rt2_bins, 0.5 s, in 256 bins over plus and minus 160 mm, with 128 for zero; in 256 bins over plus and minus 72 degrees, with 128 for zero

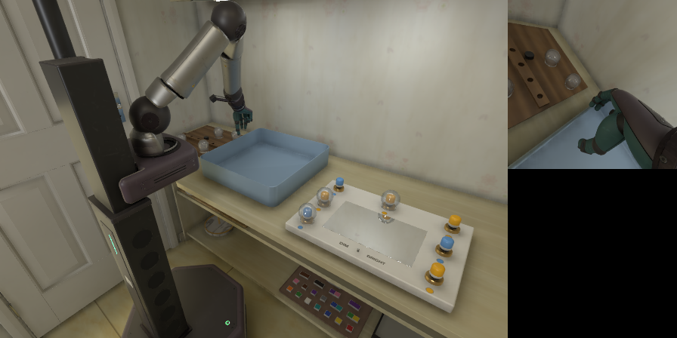R 546 118 136, 0 0 -100, 89 46 0, 67, tips 15 6 124, 24 88 126, 7 88 126, -10 40 66, -22 39 59. Base. Camera -306 -753 606, 63 60 -49, 66 -75 -5

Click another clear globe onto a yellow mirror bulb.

0 155 221 127 127 128 127 78 128 128 128 128 128 128 128 128 128 128 128 128 128 128 128 128 128 128
